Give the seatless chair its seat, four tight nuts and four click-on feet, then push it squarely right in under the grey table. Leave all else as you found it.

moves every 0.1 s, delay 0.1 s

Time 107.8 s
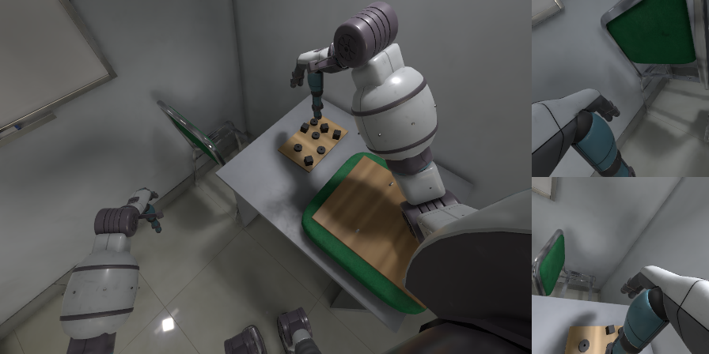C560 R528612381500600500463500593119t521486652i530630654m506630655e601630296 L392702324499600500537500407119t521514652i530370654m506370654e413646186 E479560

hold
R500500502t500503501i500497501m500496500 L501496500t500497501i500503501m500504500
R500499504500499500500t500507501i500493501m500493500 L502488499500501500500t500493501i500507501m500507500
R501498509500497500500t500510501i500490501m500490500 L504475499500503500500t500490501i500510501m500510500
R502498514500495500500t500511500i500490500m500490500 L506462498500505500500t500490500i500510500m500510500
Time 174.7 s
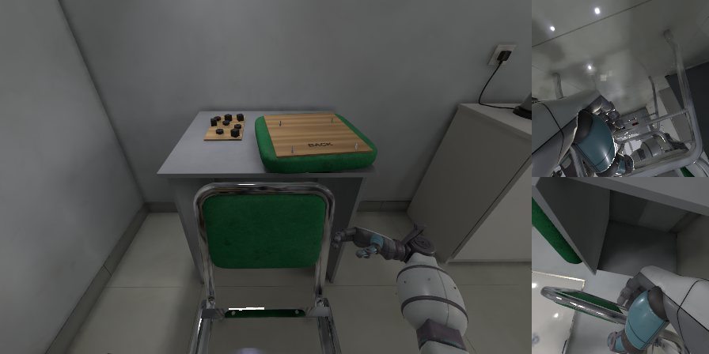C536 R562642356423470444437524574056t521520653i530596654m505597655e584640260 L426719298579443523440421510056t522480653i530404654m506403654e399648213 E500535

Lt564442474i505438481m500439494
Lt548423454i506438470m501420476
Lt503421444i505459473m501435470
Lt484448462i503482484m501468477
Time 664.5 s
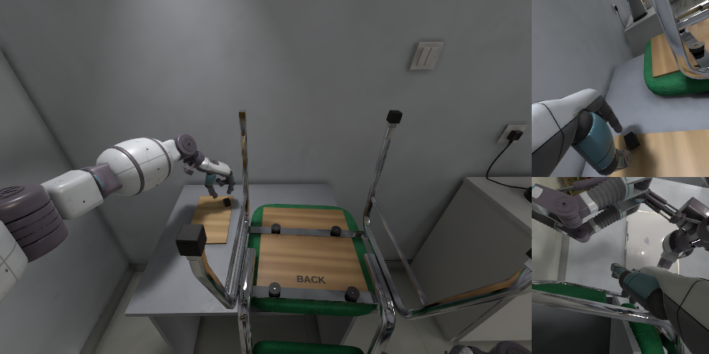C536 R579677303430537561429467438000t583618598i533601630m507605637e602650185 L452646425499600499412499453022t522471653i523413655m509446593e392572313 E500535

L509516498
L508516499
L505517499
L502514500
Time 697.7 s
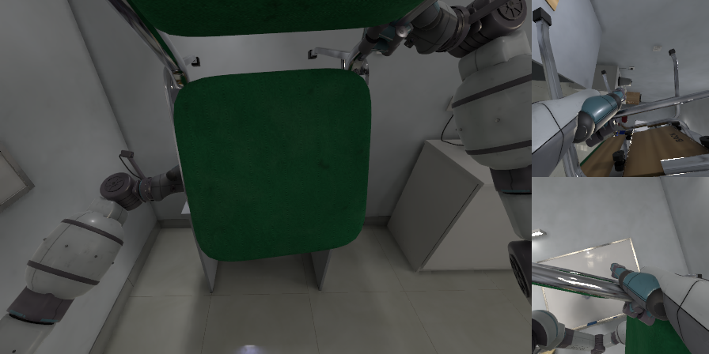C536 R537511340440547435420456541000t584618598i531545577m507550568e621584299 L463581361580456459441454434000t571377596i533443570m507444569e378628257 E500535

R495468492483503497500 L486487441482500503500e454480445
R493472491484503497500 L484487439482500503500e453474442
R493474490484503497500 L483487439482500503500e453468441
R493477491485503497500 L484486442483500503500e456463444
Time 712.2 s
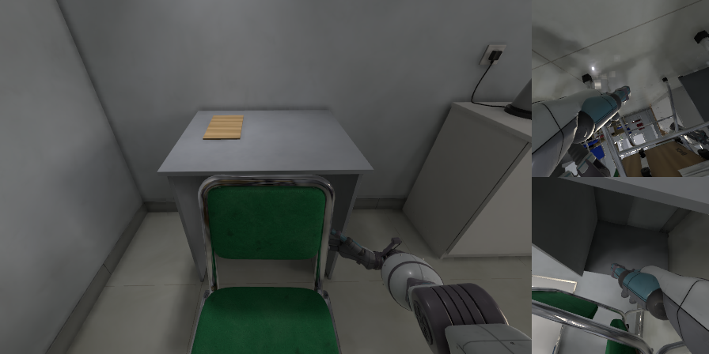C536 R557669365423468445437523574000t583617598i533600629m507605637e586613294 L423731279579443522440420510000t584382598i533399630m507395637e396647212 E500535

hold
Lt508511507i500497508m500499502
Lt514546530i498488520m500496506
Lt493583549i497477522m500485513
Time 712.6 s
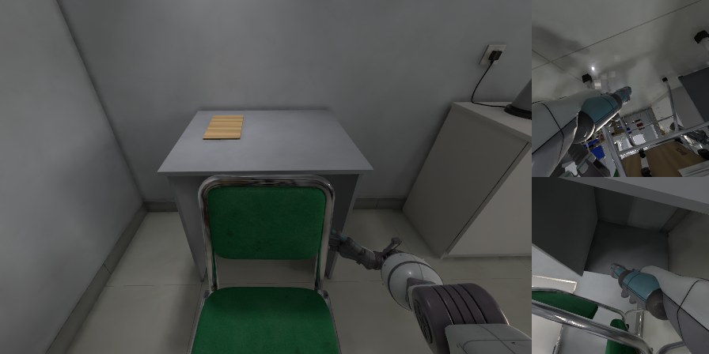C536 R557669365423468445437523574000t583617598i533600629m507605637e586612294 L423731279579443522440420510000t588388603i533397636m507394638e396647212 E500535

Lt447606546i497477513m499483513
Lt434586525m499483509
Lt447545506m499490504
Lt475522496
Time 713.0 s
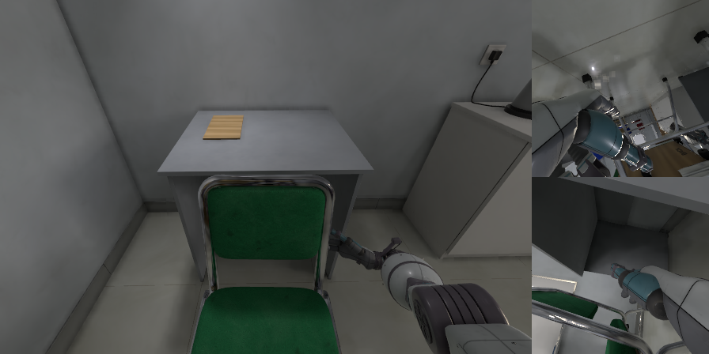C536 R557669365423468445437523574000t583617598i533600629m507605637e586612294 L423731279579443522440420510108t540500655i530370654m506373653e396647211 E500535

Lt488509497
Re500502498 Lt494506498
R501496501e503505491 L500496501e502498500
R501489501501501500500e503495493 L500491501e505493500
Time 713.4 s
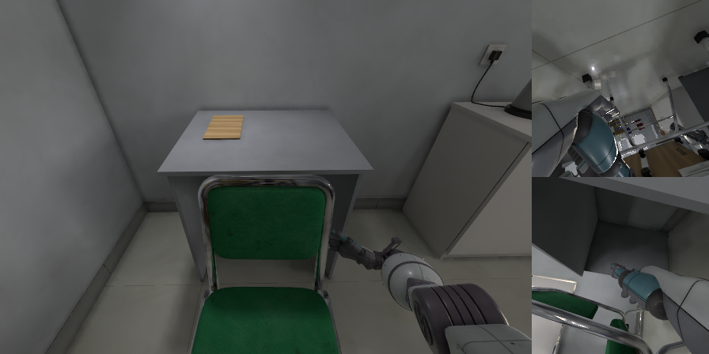C536 R557669365423468445437523574000t583617598i533600629m507605637e586613294 L423731279579443522440420510119t522514652i530371654m506370654e396647211 E500535

R501478501e501481498 L500484501501500500500e507487502
R499467503502500500500e500469502 L500480501e508481503
R499459504503500499500e501446518 L500476501e507480499
R499452506504500500500e501444518 L501471501e505479492
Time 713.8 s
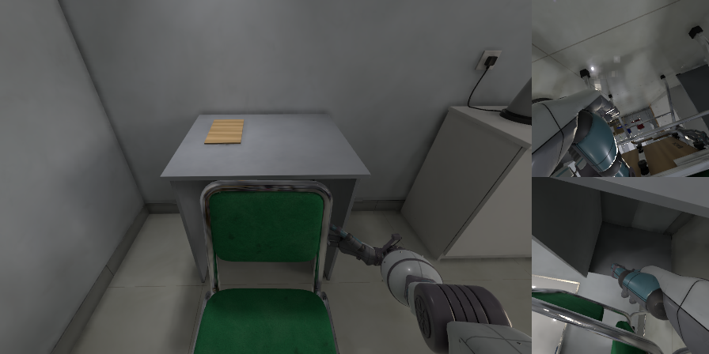C536 R557666368423469444438521575000t583617598i533600629m507605637e587614295 L423731282579443521440420510119t522514652i530371654m506370654e398649214 E500535

R500452505e501456508 L500472500e504478495
R500462502502500499500e500470499 L500476501e505478502
R500463504502500499500e500470499 L500478500e505478503
R500463504503500499500e500470500 L501477501e504478503
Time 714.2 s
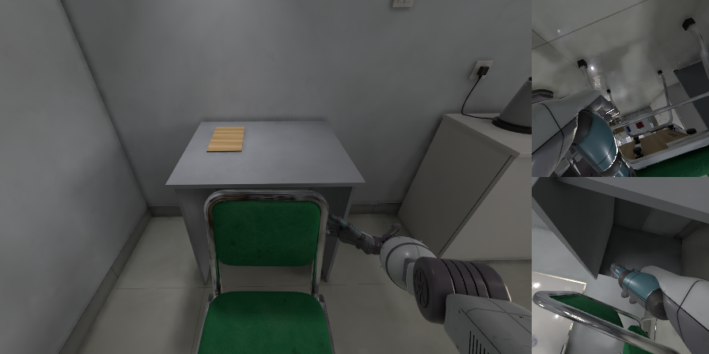C536 R557659374423472443437518576000t583617598i533600629m507605637e587605303 L423731286580443521441420510119t522514652i530371654m506370654e400651216 E500535

R500462504e500470500 L500478500e503478503
R500462504502501500500e500470500 L500477500e503479500
R500463504502501500500e500471500 L500477500e503479499
R499463504503501500500e500470500 L500476500e503479498
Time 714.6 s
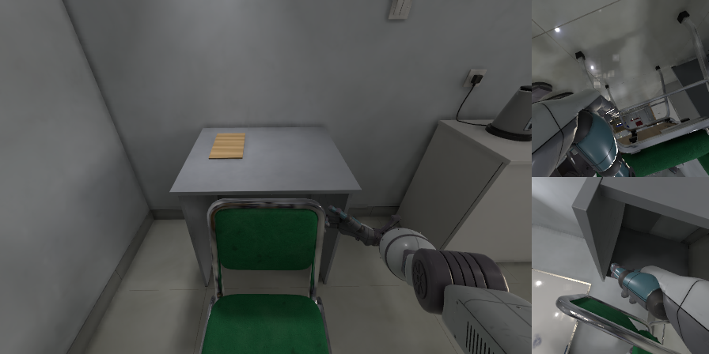C536 R557653379423474442437516576000t583617598i533600629m507605637e587602305 L423731289579443521440420510119t522514652i530371654m506370654e402652219 E500535

R499465504e500471500 L500477500e503479501
R500465504502500500500e500471500 L500477500e503479501
R500464504502500499500e500471501 L500477500e503480498
R500464505502500499500e500470501 L500477499e503480498
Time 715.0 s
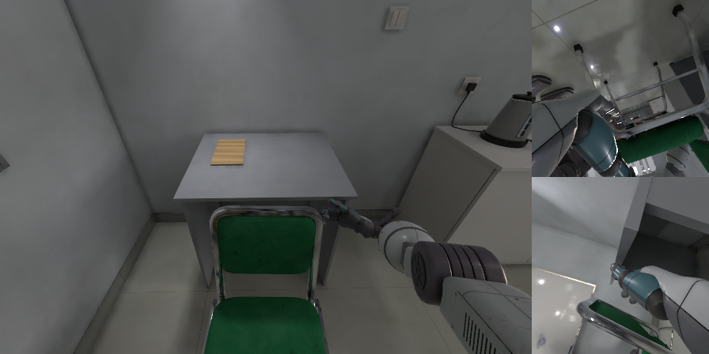C536 R557649383423476441437513577000t583617598i533600629m507605637e587600308 L423731291580443521440420510119t522514652i530371654m506370654e403653222 E500535

R500463505502501500500e500471501 L500477499e503480499
R500466504502501500500e501469501 L500480499e503479503
R500472504502500500500e500498485 L500484499e503478512
R500481503e499507486 L500490499e503485510
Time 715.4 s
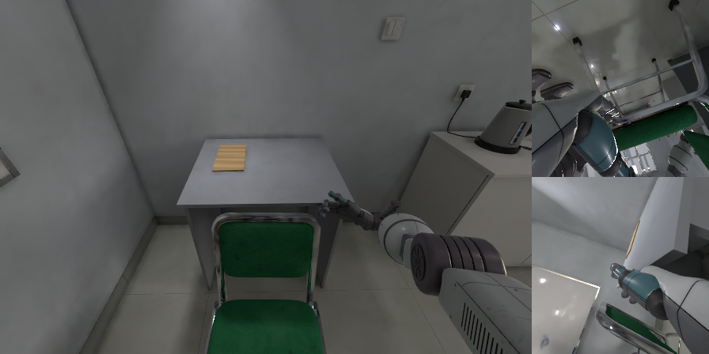C536 R557644388423478441437511577000t583617598i533600629m507604637e587597311 L423732293580443521441420510119t522514652i530371654m506370654e404654224 E500535

R500493501e499505493 L501496499e503494503
R500497502m500502500e500498500 Le502500498
hold
Rm501503500
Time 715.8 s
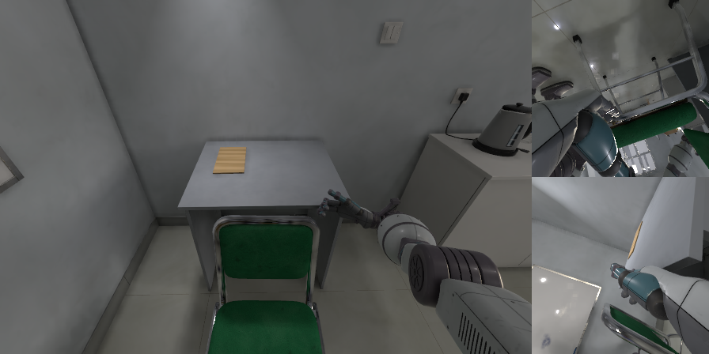C536 R557644388423478440437511577000t583617598i533600629m506603637e587602308 L423734293579443521440420510119t522514652i530371654m506370654e405653227 E500535

hold
Rm501504500e500502498 Lt500499500i500501500m500502500
R501499499e499524484 L499496503500501501500t500495501i500505501m500506500
R503499495e500540471 L498492505501502502500t500492501i500507501m500509500
R505499490m501504500e503539470 L497490508503502503500t500491501i500509500m500510500
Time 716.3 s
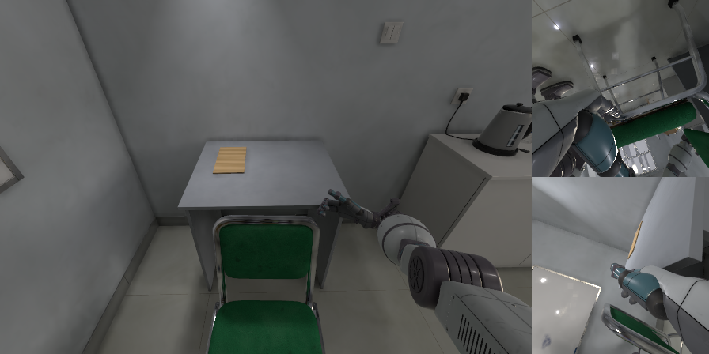C536 R557644388423478440437511577000t583617598i533600629m507604637e587605305 L423733294580443521441420510119t522512652i530373654m506372654e405653226 E500535

R513500483m500500501e507534469 L495481515505503506500t499490500i500510500m500510500
R523503474m499498500e512533464 L491470524508505509500t499490500i500510500m500511500
R535506467 L489461529510507512500t500489500i500510500m500511500
R542507465 L488457533511508513500t500489500i500510500m500511500
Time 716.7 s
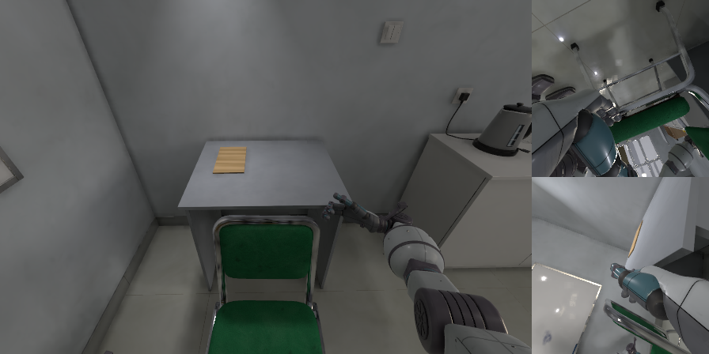C536 R563644381423479440437511577000t583617598i533600629m507606638e590620292 L421726299585449513448415507093t521499653i530386655m506386654e403653220 E500535

R544509464 L489457533511508513500t500489500i500511500m500511500
R543510463e532510468 L488456535512508513500t500496500i500505500m500505500
R543510463e540504467 L489456534512508513500t500497500i500505500m500504500e471485508
R543509462e537501469 L489455534512509513500t500497500e469482512
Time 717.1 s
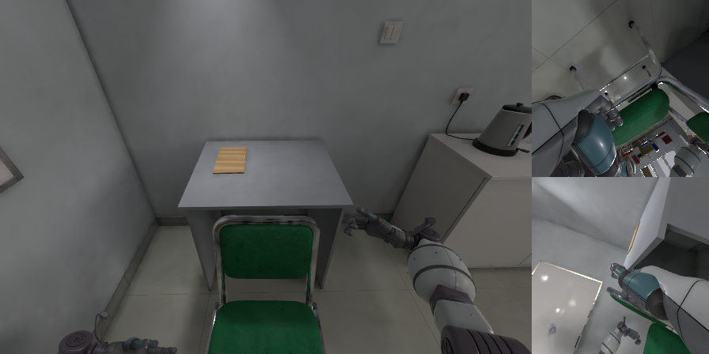C536 R580648367422479441438511578000t583617598i533600629m507605637e600628278 L417709312594467495466406498068t521487653i529398655m506399654e396650219 E500535

R542509463e533499471 L489456532511508512500t500499500i500501500m500501500
R540509464e529497474 L489456533511508512500t500490500i500507500m500504500
R534507470e524495481 L490456533511508513500t500498500i500501500m500501500
R524505479e518494487 L490455534511508513500i500499500
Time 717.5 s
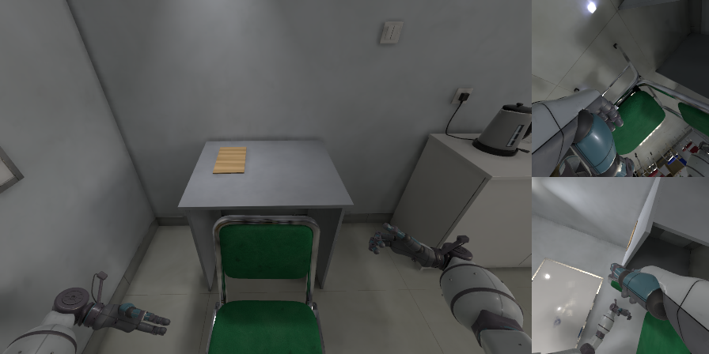C536 R596651353422478441438511578000t583617598i533600629m507605637e615628266 L413693324597484481481403487065t521485653i529400655m506400654e385643225 E500535

R513503489e511496494 L490456533511508513500
Re504498498 L490455533512508513500e478477526
L493455533512509513500e472470526
L496457533511509513500e477471528
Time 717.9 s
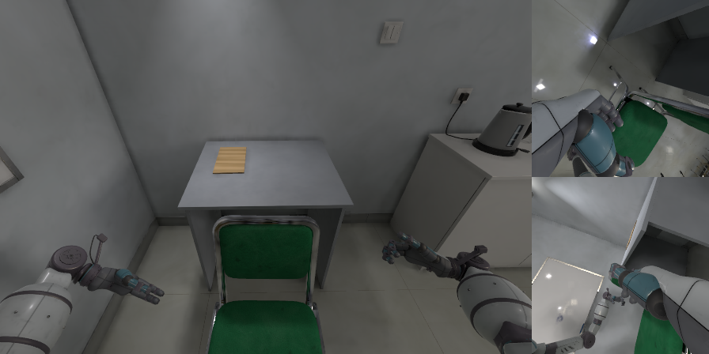C536 R605653345423478441438510578000t583617598i533600629m507605637e620626262 L408673338594510467500405470062t521483653i529401655m506401654e376635235 E500535

L507461532510509512500
L518463533510509511500
L529466533509510511500
L535468534508510512500
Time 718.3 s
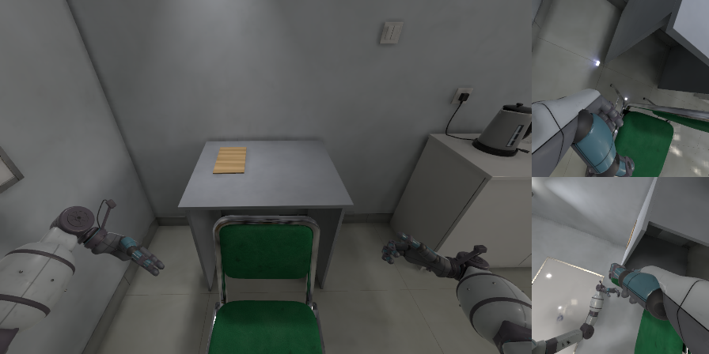C536 R605653346423478440437511577000t583617598i533600629m507605637e620626262 L410658352585532458512411455062t521483653i529401655m506401654e371626248 E500535

L540470533508510511500
L540470533508511511500
L540470533509511511500e510476543
L540469533509510511500e509472543
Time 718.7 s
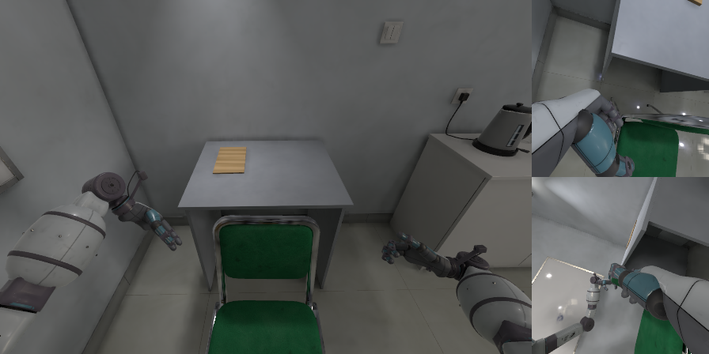C536 R605653346423478440437511577000t583617598i533600629m507605637e620626262 L425646365571550451518419444062t521483653i529401655m506401654e376620265 E500535

L540471531508510511500e515475542
L542473529508511511500
L545475525508512511500
L549479518508512510500
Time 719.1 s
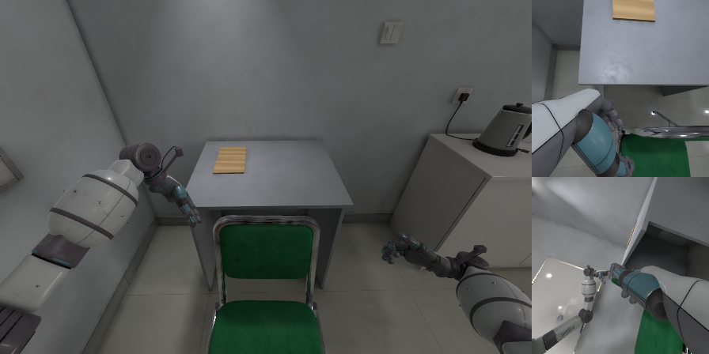C536 R605653346423478440437511577000t583617598i533600629m507605637e620626262 L441635379553566447520430432062t521483653i529401655m506401654e383610284 E500535

L554485509507513509500
L557488503506514509500
L559490501506514509500e525481527
L559491501506514509500e524477528
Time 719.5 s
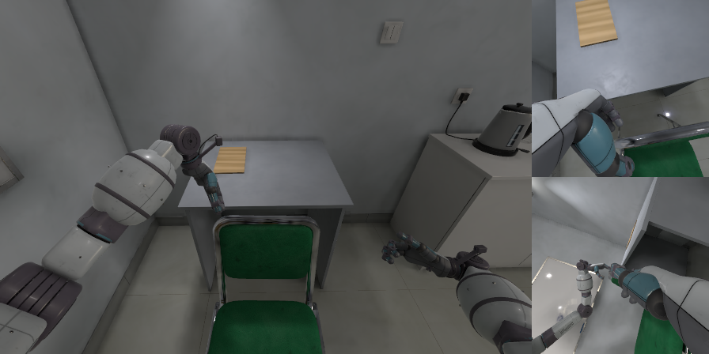C536 R605653346423478440437511577000t583617598i533600629m507605637e620626262 L461628384533577446515439422062t521483653i529401655m506401654e395605297 E500535

L557491500506514509500e530480527
L557492499505514509500e537486524
L550497499505512507500
L540505497504509506500
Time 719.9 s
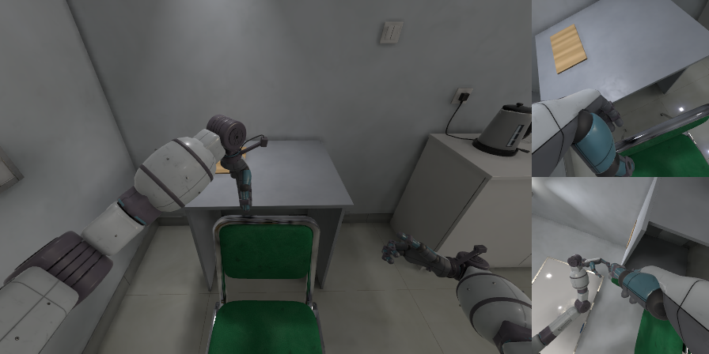C536 R605653346423478440437510577000t583617598i533600629m507605637e620626262 L485625384511585448506447415062t521483653i529401655m506401654e407596308 E500535

L525512496502506504500
L513512496
L503509498501501500500
hold
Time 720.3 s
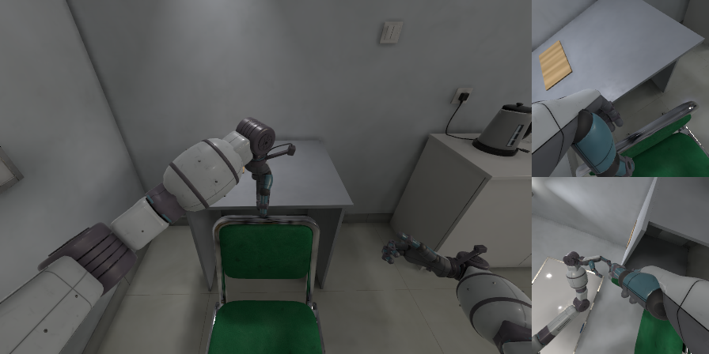C536 R604653346423478440437510577000t583617598i533600629m507605637e620626262 L496628383500587450501450413062t521483653i529401655m506401654e416596311 E500535

hold
hold
L501503499t500497500i500503500m500502500
L501507497t500495500i500505500m500505500
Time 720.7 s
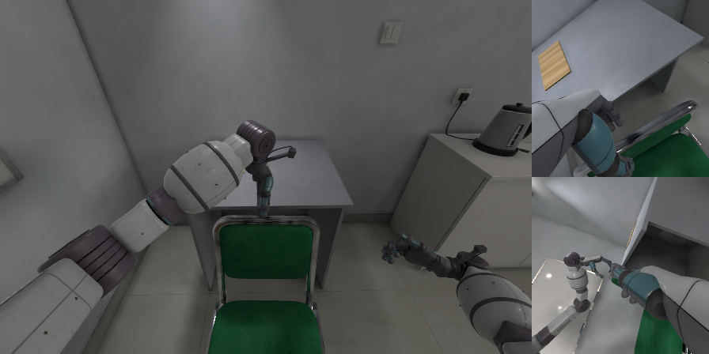C536 R605653346423478440437510577000t583617598i533600629m507605637e620626262 L496629383500587451501451413062t521483653i529401655m506401654e416597310 E500535

L502514494i500505500
L502518492t500499500i500501500m500500501
L502521491t500492499i500506499m500502500
L502520491t500499500i500502500m500501500
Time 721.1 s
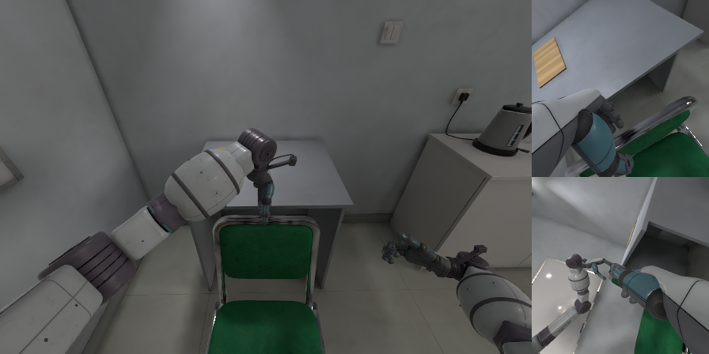C536 R605653346423478440437511577000t583617598i533600629m507605637e620626262 L497635380500587451501451413054t521479653i529405655m506405655e415600309 E500535

L502516493t500498500i500502500m500502500
L501510495t500502500i500499500
Lt500501500
hold
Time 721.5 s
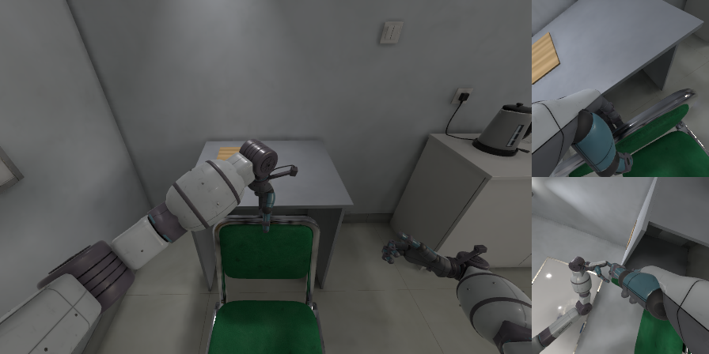C536 R605653346423478440437510577000t583617598i533600629m507605637e620626262 L498641378500587451501451413049t521476653i529408654m506407655e415604306 E500535

hold
Lt500497500i500503500m500504500
Lt500496500i500504500m500505500
Lt500496500m500505499
Lt500496500i500504500m500505500
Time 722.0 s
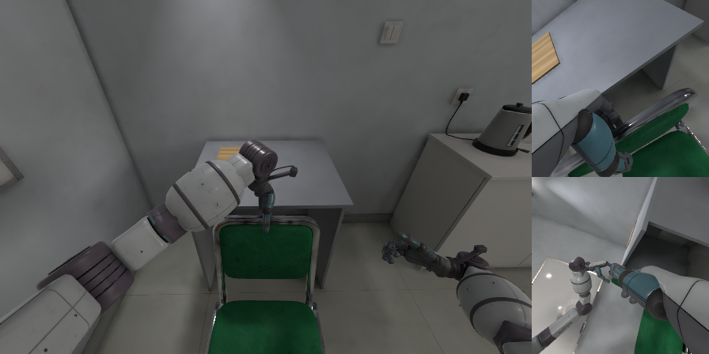C536 R605653346423478440437511577000t583617598i533600629m507605637e620626262 L498641378500587451501451413046t521476653i529409654m506409655e415604306 E500535

Lt500497500i501504500m500505500
Lt500497500i501504500m500504500
Lt500497500i500504500m500505500
Lt500496500i500504500m500505500
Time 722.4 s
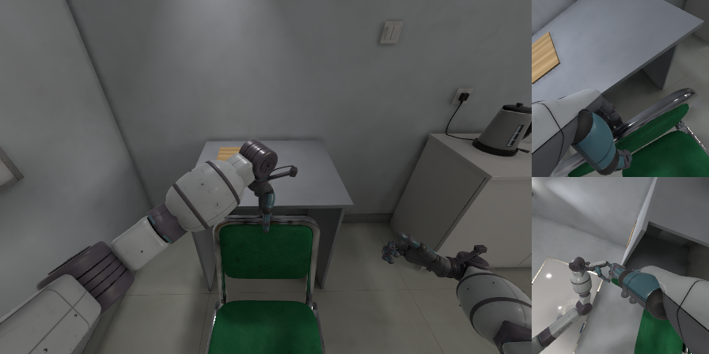C536 R605653346423478440437510577000t583617598i533600629m507605637e620626262 L498641378500587451501451413035t522471653i530415654m506416654e415604306 E500535

Lt500496500i500504500m500505500
Lt500496500i500504500m500505500
Lt500496500i500504500m500505500
Lt500496500i500504500m500501500
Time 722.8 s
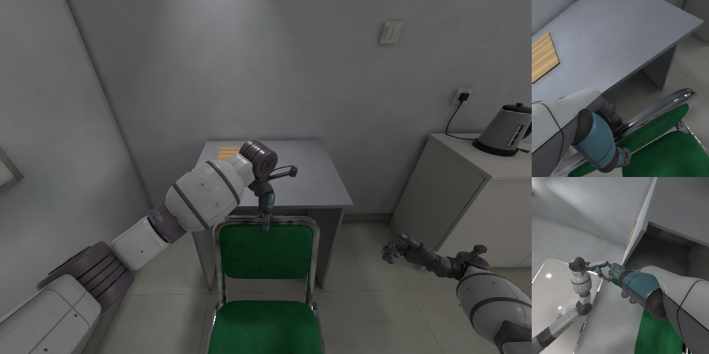C536 R605653346423478440437510577000t583617598i533600629m507605637e620626262 L498641378500587451501451413026t522467653i530420654m506422655e415604306 E500535

Lt500496500i500504500m500499499
Lt499496500i500504500
Lt499496500i500499500
Lt500496500
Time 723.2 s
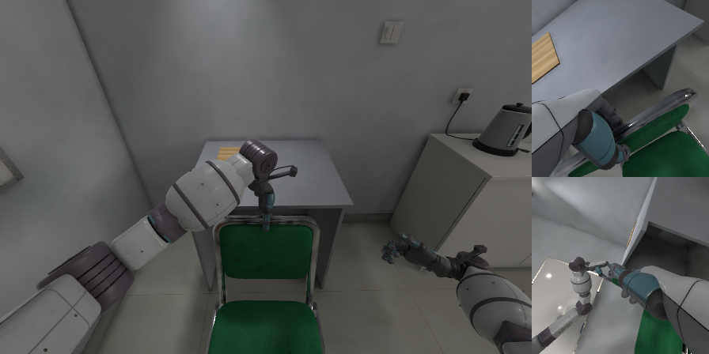C536 R605653346423478440437511577000t583617598i533600629m507605637e620626262 L498641378500587451501451413019t522462653i530423655m506422654e415604306 E500535

Lt500496500
Lt500496500m500499501
Lt500498500
L500501500t501495499i500504499m500501500
Lt501495498i500505499m500503499
hold
Lt500495498
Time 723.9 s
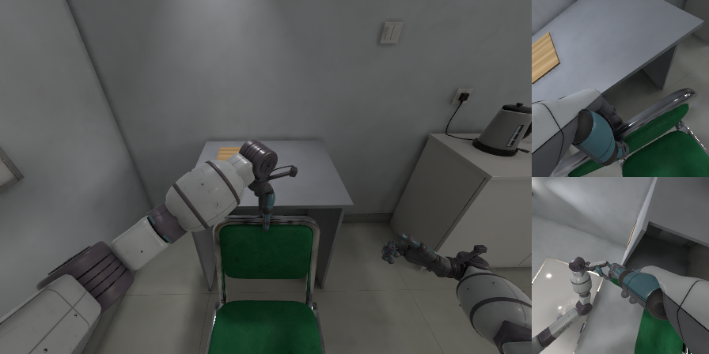C536 R605653346423478440437510577000t583617598i533600629m507605637e620626262 L498641378500587451501451413014t522457653i530423654m506422654e415604306 E500535

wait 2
Lt500497500i500502500m500501500
Lt501500500i500501500m501500500
Lt500501500i500499500m500499500
hold
Lt500501500i500498500m499498500
Lt500502500i500498500m500498500
Lt500503500i500497500m500497500
Lm500499500
Lt500503500
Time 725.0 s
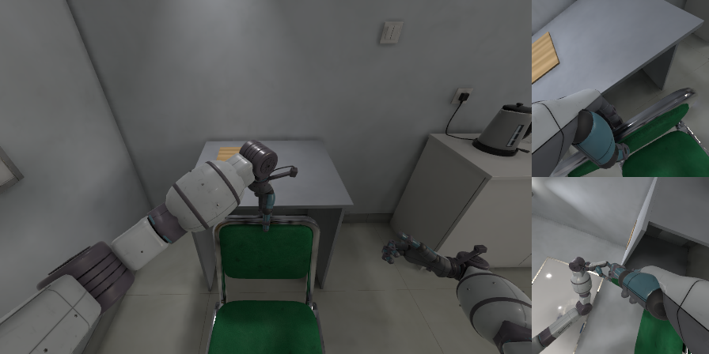C536 R605653346423478440437510577000t583617598i533600629m507605637e620626262 L498641378500587451501451413021t521461653i530420655m506419654e415604306 E500535

Lt500503500i500501500
L500499501i500501500
L500497503t500502500
L500497503t500496500i500503500m500503500
L500498502i500505500m500505500
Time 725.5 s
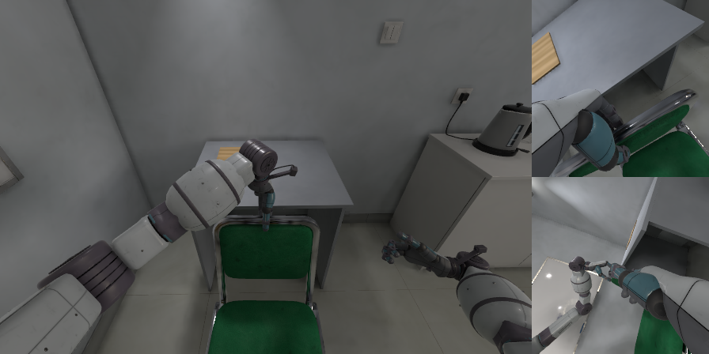C536 R605653346423478440437510577000t583617598i533600629m507605637e620626262 L498640378500587451501451413024t521464653i530420655m506419654e415604306 E500535

Li500505500
Lt500496500i500505500m500505500
Lt500496500i500505500m500505500
Lt500499500i500505500m500505500
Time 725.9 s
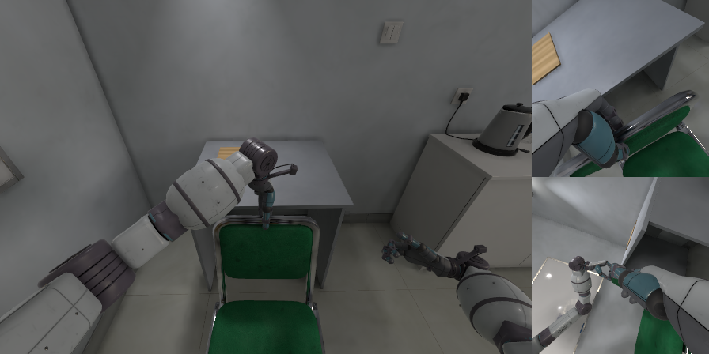C536 R605653346423478440437510577000t583617598i533600629m507605637e620626262 L498640379500587451501451413013t521459653i530426655m506425654e415603306 E500535

Li500502500m500501500
Lt502485495i499510496m501504498
Lt503470488i499519491m501508495
Lt505461482i499525488m501512493
Lt505463483m500513494
